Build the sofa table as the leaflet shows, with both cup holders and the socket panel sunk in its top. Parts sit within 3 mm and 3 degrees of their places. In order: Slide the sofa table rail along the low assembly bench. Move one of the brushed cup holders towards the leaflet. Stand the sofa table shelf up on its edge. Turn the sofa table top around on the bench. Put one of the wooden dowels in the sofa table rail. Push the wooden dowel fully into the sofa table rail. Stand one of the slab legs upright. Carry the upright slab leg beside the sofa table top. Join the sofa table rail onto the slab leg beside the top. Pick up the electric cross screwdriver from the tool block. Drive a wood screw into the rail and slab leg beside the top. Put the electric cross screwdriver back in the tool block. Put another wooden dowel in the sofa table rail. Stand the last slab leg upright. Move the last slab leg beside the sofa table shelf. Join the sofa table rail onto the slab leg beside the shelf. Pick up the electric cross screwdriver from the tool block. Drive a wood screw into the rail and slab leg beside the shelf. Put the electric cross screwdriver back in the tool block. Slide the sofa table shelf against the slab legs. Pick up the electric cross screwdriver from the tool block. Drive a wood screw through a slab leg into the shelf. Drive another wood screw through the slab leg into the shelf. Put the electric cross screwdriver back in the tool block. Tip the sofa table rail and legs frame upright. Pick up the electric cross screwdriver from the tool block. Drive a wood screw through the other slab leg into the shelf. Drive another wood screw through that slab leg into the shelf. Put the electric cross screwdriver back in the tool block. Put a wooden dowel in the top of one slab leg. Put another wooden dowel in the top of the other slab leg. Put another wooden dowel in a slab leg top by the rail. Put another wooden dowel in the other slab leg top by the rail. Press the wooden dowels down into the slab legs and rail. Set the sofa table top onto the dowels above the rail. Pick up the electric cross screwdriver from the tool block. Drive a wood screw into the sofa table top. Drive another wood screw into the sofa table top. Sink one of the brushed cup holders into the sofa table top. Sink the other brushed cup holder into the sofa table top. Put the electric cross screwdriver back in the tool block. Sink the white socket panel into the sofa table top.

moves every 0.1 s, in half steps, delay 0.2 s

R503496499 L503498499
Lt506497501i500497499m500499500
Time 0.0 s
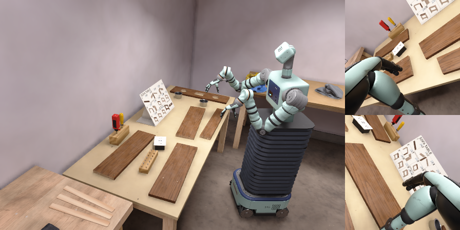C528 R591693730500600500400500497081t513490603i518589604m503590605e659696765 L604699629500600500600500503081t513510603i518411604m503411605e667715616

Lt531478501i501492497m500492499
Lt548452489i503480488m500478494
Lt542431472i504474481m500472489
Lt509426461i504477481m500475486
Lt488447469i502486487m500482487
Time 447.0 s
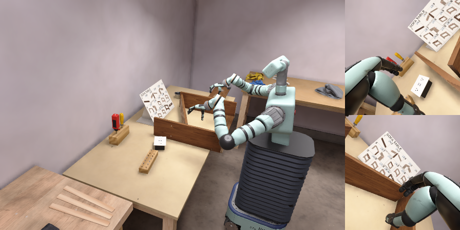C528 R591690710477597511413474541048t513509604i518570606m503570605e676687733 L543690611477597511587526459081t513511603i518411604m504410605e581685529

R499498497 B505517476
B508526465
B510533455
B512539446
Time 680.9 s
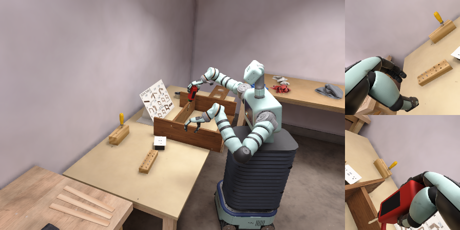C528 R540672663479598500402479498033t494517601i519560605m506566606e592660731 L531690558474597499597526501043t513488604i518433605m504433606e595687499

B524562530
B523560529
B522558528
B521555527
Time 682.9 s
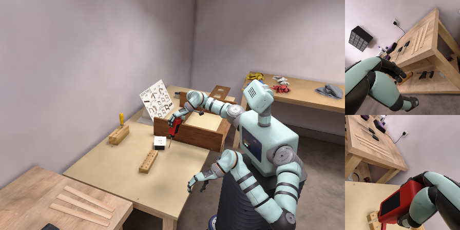C528 R505672542479598493407478471033t494517601i519560605m506566606e535661621 L526689439475596492592526529043t513488604i518433605m504433606e603687400

B553512519
B549511518
B542509515
B532507512
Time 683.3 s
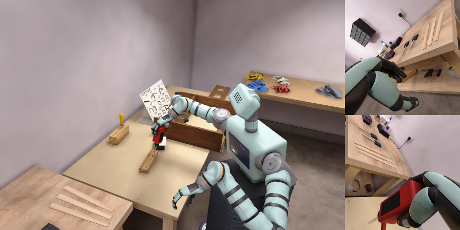C528 R483672521481598493408479466033t494517601i519560605m506566606e510660603 L510690420476597491591526534043t513488604i518433605m504433606e591687386

B521505508
hold
hold
hold
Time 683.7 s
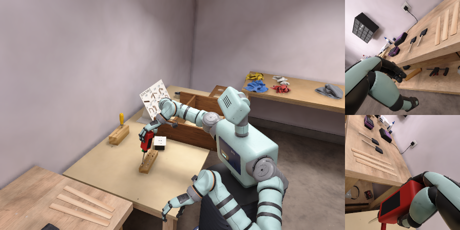C528 R470672508481598492410479462033t494517601i519560605m506566606e495660591 L501690407476597490589526537043t513488604i518433605m504433606e584687376

hold
hold
hold
hold
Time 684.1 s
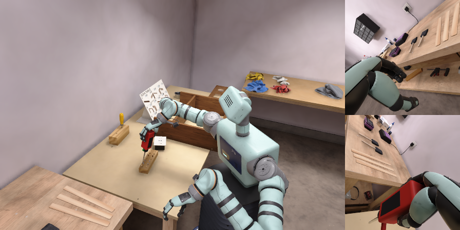C528 R472672509480598492410479462033t494517601i519560605m506566606e494660591 L503689408476596490589526537043t513488604i518433605m504433606e584687376

hold
hold
hold
B501499500
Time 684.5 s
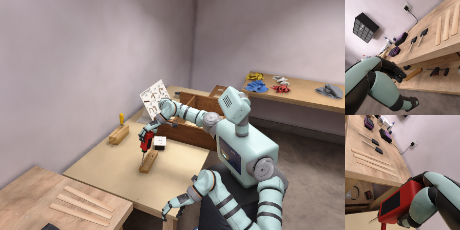C528 R471672508481598492410479462033t494517601i519560605m506566606e494660591 L502690408476597490589526537043t513488604i518433605m504433606e583687376

B509496498
B519490496
B523488495
B518491496
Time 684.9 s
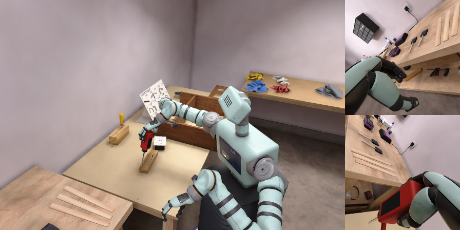C528 R470671508480598492410478462033t494517601i519560605m506566606e493660591 L501689408476596490589526537043t513488604i518433605m504433606e581687377

hold
hold
hold
hold
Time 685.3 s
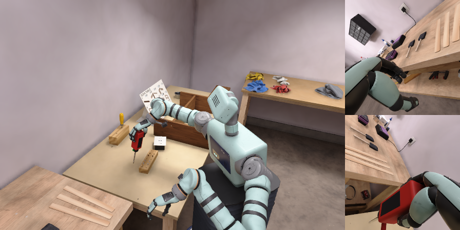C528 R458674511482598492409480463033t494517601i519560605m506566606e485660593 L488691410477597490590525536043t513488604i518433605m504433606e572687378

hold
hold
hold
hold
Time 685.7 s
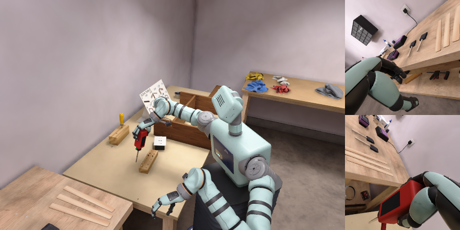C528 R462672510480598492409479463033t494517601i519560605m506566606e486660593 L492689410476597490590526536043t513488604i518433605m504433606e572687378

hold
hold
R497498510500502500500i499492498m499488497
R488502524500506500500
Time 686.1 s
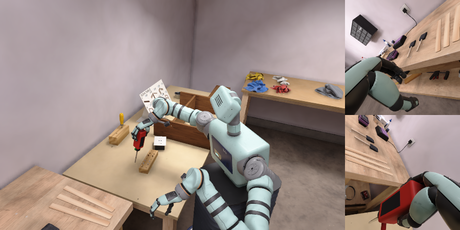C528 R461672511480598492409479463033t494517601i519560605m506566606e486660593 L491689410476597490590526536043t513488604i518433605m504433606e572687378

R483504541498510499500
R478508556499512497500
R468510572499516497500
R460512586499520497500
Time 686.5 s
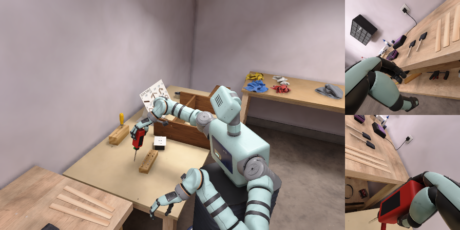C528 R459673516481598492408479467033t494517601i519560605m506566606e488661597 L491690410476597490590526536043t513488604i518433605m504433606e572687378

R458516591499520497500e550498558
R457516593497522497500e555490551
R455516593497522495500e554480543
R457514593499522497500
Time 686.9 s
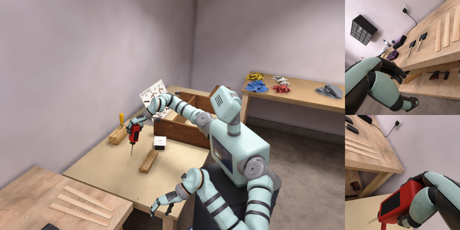C528 R450677534482598493404481480033t494517601i519560605m506566606e499660611 L491690410476597490590526536043t513488604i518433605m504433606e572687377

R459516594499522497500
R457514593499522497500
R457514593499522497500
R457516593499522496500
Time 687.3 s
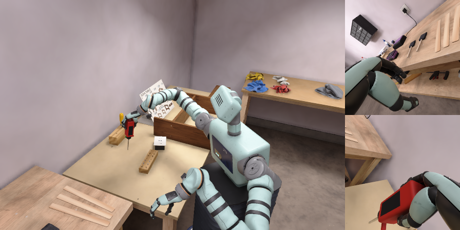C528 R440682555484599493401484497033t494517601i519560605m506566606e512653619 L491689410476597490590526536043t513488604i518433605m504433606e572687378

R457516593499522497500
R459516594499522497500
R459516594499522497500
R458516591499522497500
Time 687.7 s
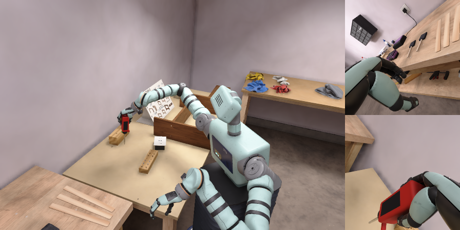C528 R430686573486599494402487512033t494517601i519560605m506566606e518646620 L491690410476597490590526536043t513488604i518433605m504433606e572687378

R458516591499522497500
R458518591499524497500
R458518591499524497500
R458516591499522497500
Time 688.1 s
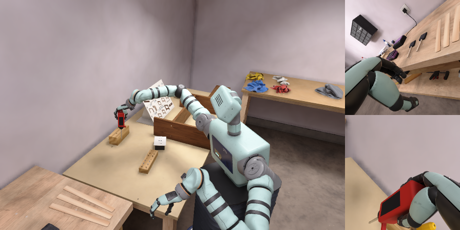C528 R418691597488599495405490530033t494517601i519560605m506566606e516651621 L491689410476597490590526536043t513488604i518433605m504433606e572687378

R458516590499522496500
R460516584499520496500
R465514569499518497500
R472510554500514500500
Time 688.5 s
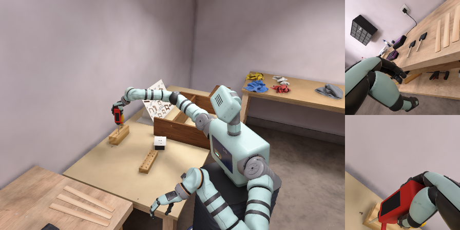C528 R408695618490599495411494546033t494517601i519560605m506566606e507663618 L491689410476597490590526536043t513488604i518433605m504433606e572687378

R482506536502510501500
R489502520503508499500
R496498505
hold
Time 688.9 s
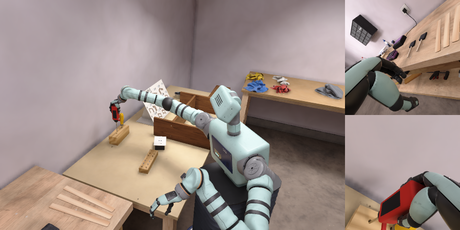C528 R402699632491599494417496556033t494517601i519560605m506566606e498669610 L491690410476597490590526536043t513488604i518433605m504433606e572687378

hold
hold
hold
hold
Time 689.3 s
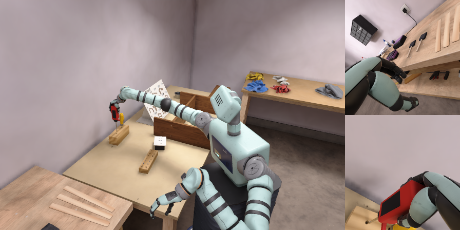C528 R401700634492600495418496557033t494517601i519560605m506566606e496669608 L491689410476597490590526536043t513488604i518433605m504433606e572687378

hold
R506492494
hold
hold
R503498497500506500500
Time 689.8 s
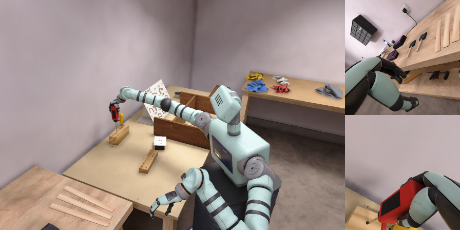C528 R401700633492600495418496557033t494517601i519560605m506566606e496669608 L491690410476597490590526536043t513488604i518433605m504433606e572687378

R503502497499512502500
R503506499501514503500
R503510499502514501500
R503514497500510500500
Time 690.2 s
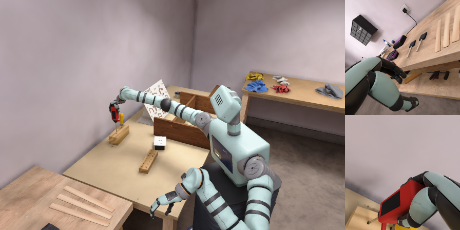C528 R400700633491599495421496561033t494517601i519560605m506566606e496669608 L491690410476597490590526536043t513488604i518433605m504433606e572687378

R505514497
R504520499
R504528499
R505542497
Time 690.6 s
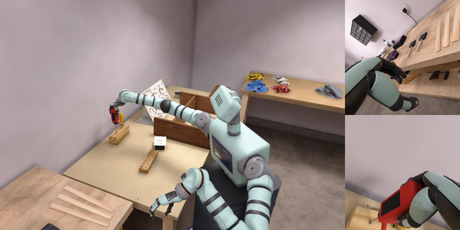C528 R400705633491599496425496566033t494517601i519560605m506566606e496671608 L491690410476597490590526536043t513488604i518433605m504433606e572687378

R500560500t519524495i498491498m497486496
R493572502
R497538503
R506510500t508526494m500486497
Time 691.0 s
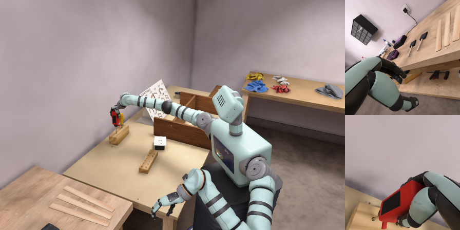C528 R401712632490599497425495566034t496518602i519561605m506567606e496675608 L492690409476597490590526536043t513488604i518433605m504433606e572687378

R510498495t504526493m501488497
Rt502527492
Rt501526493
hold
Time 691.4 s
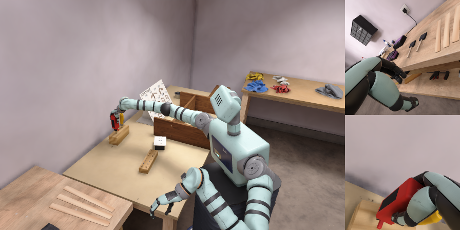C528 R400718633491599496425496566036t505516603i518563605m504566606e496677608 L491689410476597490590526536043t513488604i518433605m504433606e572687378

hold
Rt504524494
hold
R506492500
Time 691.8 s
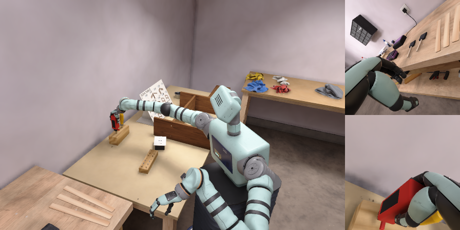C528 R400719633491599496425496566035t499517602i518562605m505566606e496677608 L491690410476597490590526536043t513488604i518433605m504433606e572687378

R506492502t505524494i500490498
hold
hold
R505496497t504518497i500493499m500490498
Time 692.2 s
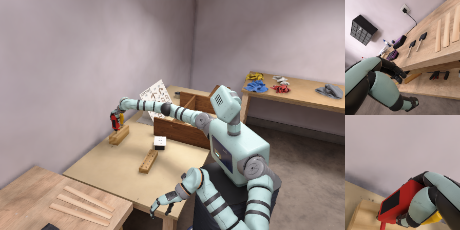C528 R400718633490599496425495566034t497517602i518561605m505566606e496677608 L491689410476597490590526536043t513488604i518433605m504433606e572687378

Rt502506500i500498500m500496500
Rt501499500i500501500m500501500
Rt501499500i499502500
Rt500499500i499502500m500502500
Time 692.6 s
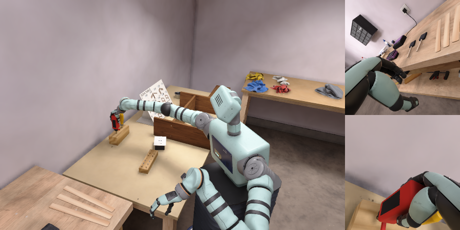C528 R400719633490599496425495566035t496517602i519561605m505567606e496677608 L491689410476597490590526536043t513488604i518433605m504433606e572687378

Rt500498500i500502500m500502500
Rt503493500i500505500m500505499
Rt509489501i500511500m499509499
Rt512485502i500515500m499513499
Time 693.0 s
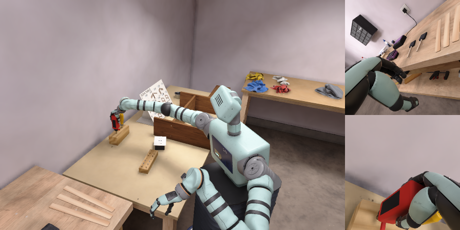C528 R400718633490599496425495566040t496514602i518564605m505569606e496677608 L491689410476597490590526536043t513488604i518433605m504433606e572687378

Rt511488502i500513500m499511500
Rt508493501m499505500
Ri499503500m499500500
hold
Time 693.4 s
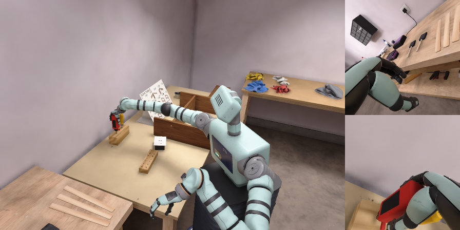C528 R400718633491599496425495566068t507500604i518579606m504582606e496677608 L491690410476597490590526536043t513488604i518433605m504433606e572687378

Rt502500500
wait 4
R503496499
hold
R503496499
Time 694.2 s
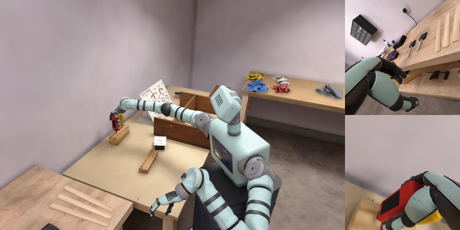C528 R400718633491599496425495566072t513497604i517582605m504582606e496677608 L491689410476597490590526536043t513488604i518433605m504433606e572687378

hold
hold
R504488499
R504480499
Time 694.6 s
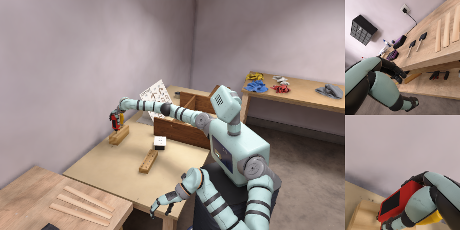C528 R400719633491599496425495566072t513497604i517582605m504582606e496677608 L491689410476597490590526536043t513488604i518433605m504433606e572687378

R503468497
R505456497
R509448497
R514444494
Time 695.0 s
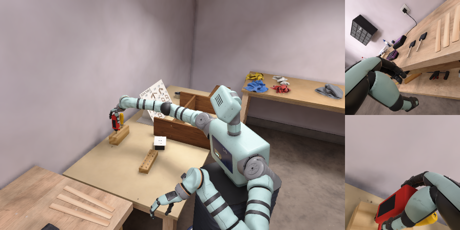C528 R400714633490599496425495566072t513497604i517582605m503582606e496676608 L491689410476597490590526536043t513488604i518433605m504433606e572687378

R524448491
R532456487e521472526
R529466488
R524478491
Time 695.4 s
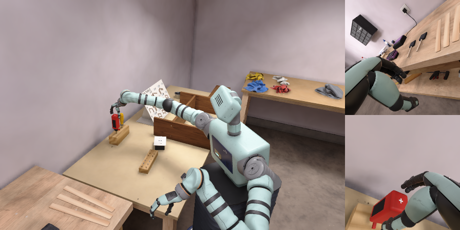C528 R403703632490599496425495566072t513497604i517582605m503582606e499671611 L491690410476597490590526536043t513488604i518433605m504433606e572687378

R514486494
hold
hold
hold
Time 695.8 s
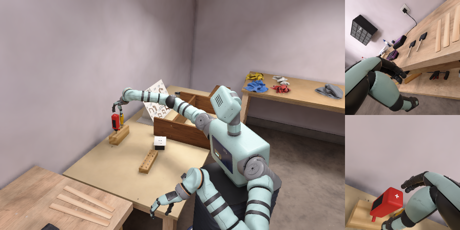C528 R407700630490599496425495566072t513497604i517582605m503582606e504666615 L491689410476597490590526536043t513488604i518433605m504433606e572687378

Re493514496
Re492536493
Re485550489
Re485558482
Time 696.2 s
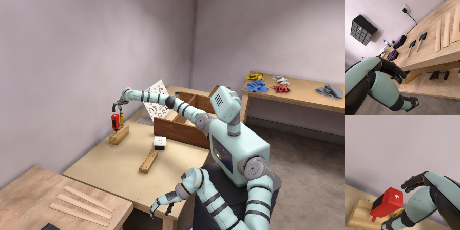C528 R407699630490599496425495566072t513497604i517582605m503582606e503667615 L491689410476597490590526536043t513488604i518433605m504433606e572687378

Re478556476
Re475556467
Re471554459
Re469548452
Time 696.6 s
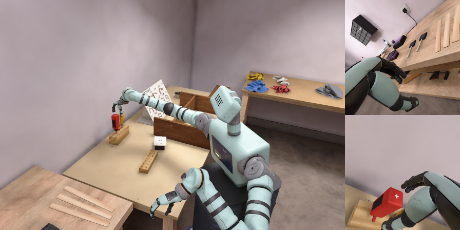C528 R407700630490599496425496566072t513497604i517582605m503582606e500679612 L491689410476597490590526536043t513488604i518433605m504433606e572687378

Re467540447
Re466532443
Re465522440
Re467512439
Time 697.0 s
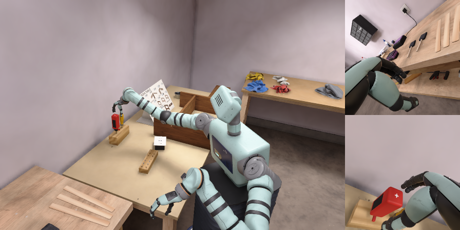C528 R407700630490599495425496566072t513497604i517582605m503582606e494689603 L491690410476597490590526536043t513488604i518433605m504433606e572687378

Re476504457
R503494497
hold
hold
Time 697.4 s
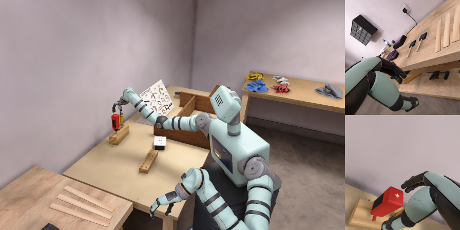C528 R407700630491599495425496566072t513497604i517582605m503582606e488693592 L491690410476597490590526536043t513488604i518433605m504433606e572687378

hold
R506494487500498500500
R511492474502494501500
R518492457501490503500
R525490441501484503500
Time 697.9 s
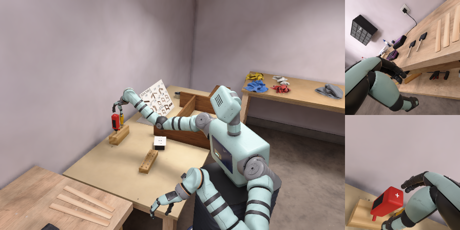C528 R408700629491599496425496566072t513497604i517582605m503582606e488694591 L491689410476597490590526536043t513488604i518433605m504433606e572687378

R531488424503480503500
R534488408503476505500
R538490401501474504500
R539488399501474503500
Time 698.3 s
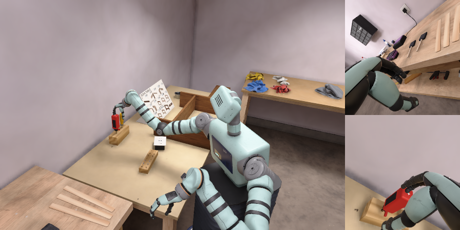C528 R412698616488599497418492557072t513497604i517582605m503582606e489703584 L491689410476597490590526536043t513488604i518433605m504433606e572687378

R538488401503474503500
R538488401503474503500e506526437
R537488398501472503500e504520434
R537488398501472503500e506514428
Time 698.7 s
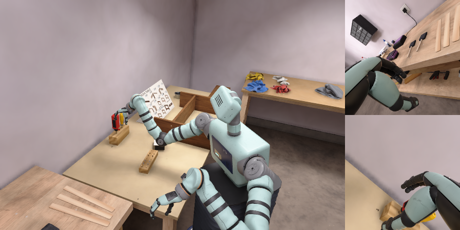C528 R419697597485599497410488542072t513497604i517582605m503582606e490713570 L491690410476597490590526536043t513488604i518433605m504433606e572687378

R538488401501474503500
R538486401503474503500
R539486399503472503500
R537488398501472503500
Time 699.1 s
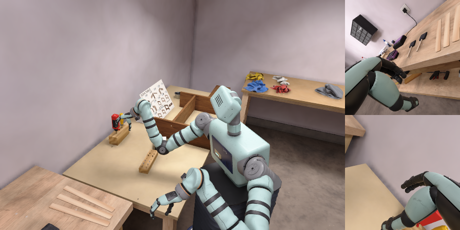C528 R428695572482598496403483520072t513497604i517582605m503582606e492717554 L491689410476597490590526536043t513488604i518433605m504433606e572687378

R537488398501472504500e522504433
R538488401503472505500e525504441
R538488403503474503500e527502442
R538488401501474503500e529500444
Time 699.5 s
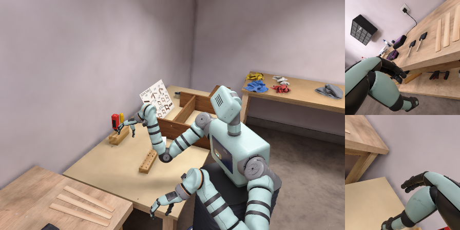C528 R436693550479598494402479499072t513497604i517582605m503582606e497719538 L491690410476597490590526536043t513488604i518433605m504433606e572687378

R538488401501474504500e526504460
R536488407503474505500e518508483
R530490419501476503500e508508502
R525490435501480503500e501506511
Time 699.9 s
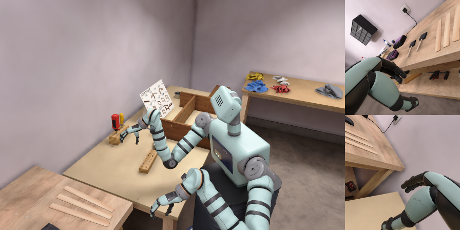C528 R444691528477597493405476480072t513497604i517582605m503582606e503719526 L491690410476597490590526536043t513488604i518433605m504433606e572687378

R519494456499486502500e500504506
R514496471500490500500e502502501
R507496485
hold
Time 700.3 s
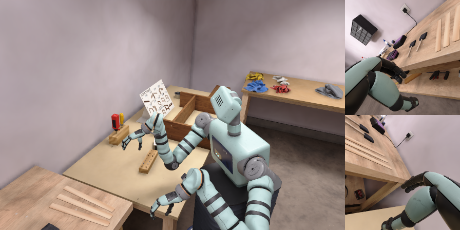C528 R449690514476597492409474467072t513497604i517582605m503582606e505721526 L491690410476597490590526536043t513488604i518433605m504433606e572687378

hold
hold
hold
hold
R501498504
